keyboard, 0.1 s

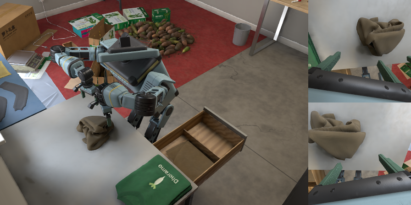R -391 1206 1333, 0 100 0, -82 0 57, 110. L -255 1168 1137, 0 100 0, -36 0 93, 110. Base. Camera 1558, 1 68 74, 100 -2 0

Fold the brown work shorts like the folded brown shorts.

R> d15 f10 s6 e1
